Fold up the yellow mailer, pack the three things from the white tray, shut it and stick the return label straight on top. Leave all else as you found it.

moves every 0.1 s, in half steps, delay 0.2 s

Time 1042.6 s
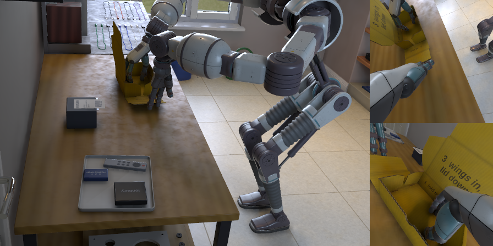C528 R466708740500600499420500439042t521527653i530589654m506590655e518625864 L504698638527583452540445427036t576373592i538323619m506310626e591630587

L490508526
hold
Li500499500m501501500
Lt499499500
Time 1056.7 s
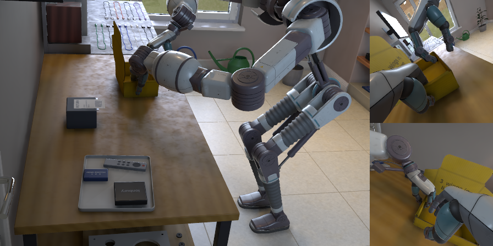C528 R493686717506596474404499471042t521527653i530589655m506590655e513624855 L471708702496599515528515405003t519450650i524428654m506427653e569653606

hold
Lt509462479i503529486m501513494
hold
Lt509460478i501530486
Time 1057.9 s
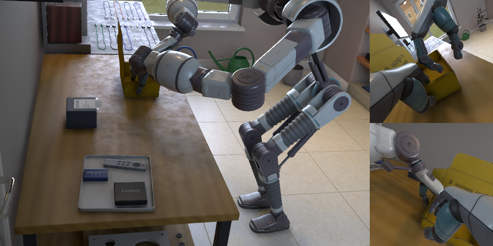C528 R494691715506596474404498473042t521527653i530589655m506590655e511628851 L471708702496599515528515405004t521451651i530427654m506425654e570653606

R501522503 Lt502493498i500506498
R501520503 Lt502494499
R501520503 Lt502494498i500505498
R500512500
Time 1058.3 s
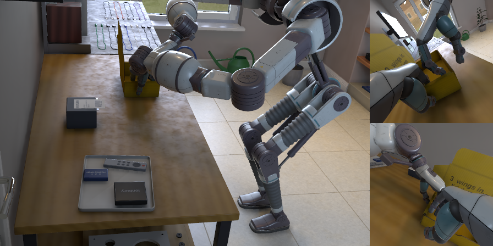C528 R494695715506596474404499473042t521527653i530589655m506590655e512630851 L471708702496599515528515405005t522451651i530427654m505425654e569653606

R500506500 Lt502494498m500503499
hold
hold
R498476499 Lt501495499i499504499
R498454499e497468503
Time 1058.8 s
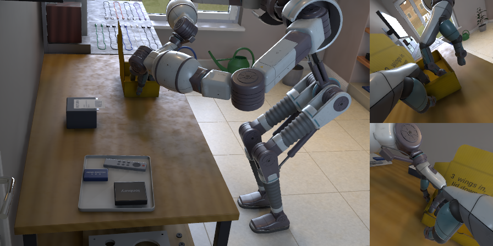C528 R494697715506596474404498473042t521527653i530589655m506590655e512631851 L471708702496599515528515405005t522452651i531427654m505425654e569653606

R498448493
R499462485
R499480485
hold
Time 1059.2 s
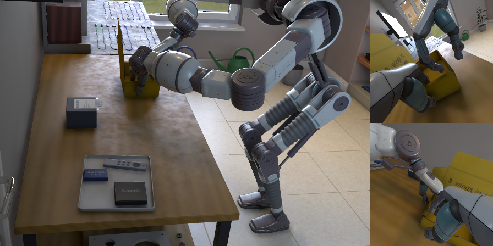C528 R494689714506596474404498473042t521527653i530589655m506590655e511626850 L471708702496599515528515405006t522452652i530427654m505425654e569653606

Lt502494498i500505499m501504498
hold
hold
hold
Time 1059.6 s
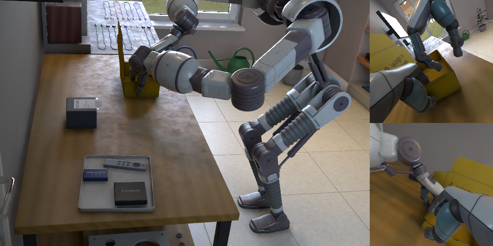C528 R494687713506596474404498473042t521527653i530589655m506590655e510625850 L471708702496599515528515405005t522452652i530427654m506425654e569653606

R502506494500510500500 L500508500
R503510491500518500500 L500510500
R504516489500514500500
R502520494
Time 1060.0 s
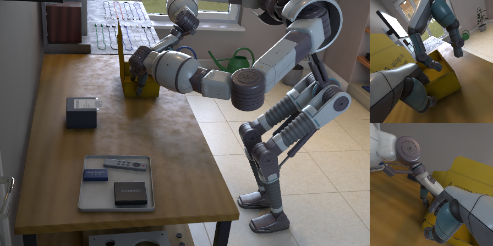C528 R494688712504596474402499479042t521527653i530589655m506590655e509627847 L471708702496599515528515405005t522452652i530427655m506425654e569653606

R500522500
R501522503e501506498
R502522501
R504530501
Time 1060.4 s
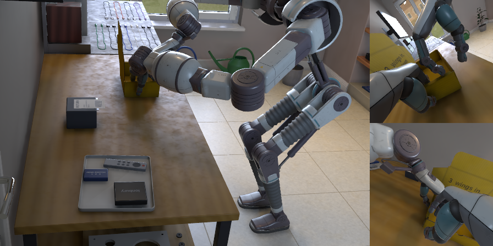C528 R494691712503596474402498481042t521527653i530589654m506590655e509629846 L471708702496599515528515405005t522452652i530427655m506425654e569653607

R504536501
R504540501
R504540501
hold
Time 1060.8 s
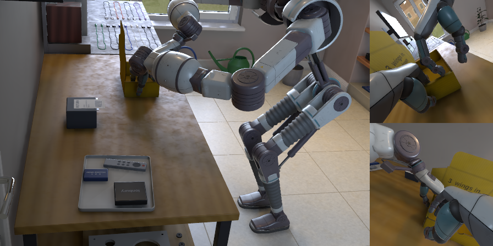C528 R495692712500596472402495481042t521527653i531589654m506590655e509630847 L471708702496599514528515405005t522452652i530427655m506425654e569653607

R502538501i498501502 L498506499
hold
hold
R502542501 L497504501
R502544501
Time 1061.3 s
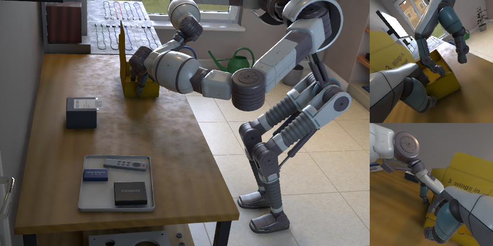C528 R495692712499596471402493481042t521527653i530589654m506590655e510631847 L471708702496599514528515405005t522452652i530427655m506425654e569653607

L497502503
R504544501i498502502 Lt501495499i500503499m500503499
L497500503t500498500i500501500m500501500
L497500503t500499500i500499500m500499500e498492499
Ri498503501 L496500505t501500499e498494499
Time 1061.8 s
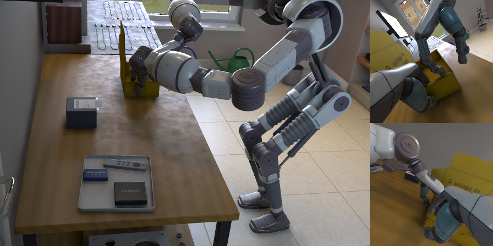C528 R495692712499596471402493481042t521527653i530588655m506590655e510631847 L471708702496599514528515405006t522453652i530427655m506425654e569653607

L496500505t501500499i500498500m500498500e498494499
Li500498500m500498500
L496502500t501499499i500497500m500498500
Lm500499500
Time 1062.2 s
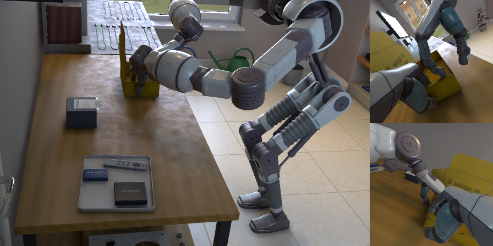C528 R495692712498596471402493481042t521527653i530589655m506590655e510631847 L471707703496599514528515405011t521456652i530426655m506424654e569652607

Ri499502501 Lt501498499m500501500
R499540502 L496500500t501499499i500499500m500501500
R499518502 L494480500497504497500t501500499i500498500m500499500
R499492504e494474493 L493456502493508497500t501499499m500499500
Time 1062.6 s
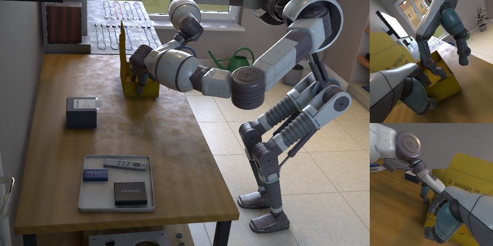C528 R495692712499596471402493481042t521527653i530589655m506590655e510631847 L471707703496599514528515405013t521457652i530423655m506423654e569652607

R499476504 L494442504491508497500t501504501i500496500m500496500
R499464508 L498440506491508497500t501506501i500497500m500498500
R504462536i501499499 L500438504490510498500t500510502i500495500m500495500e476458508
R501464566i501498499 L503440499490510498500t499511501i500493500m500492500e482458504
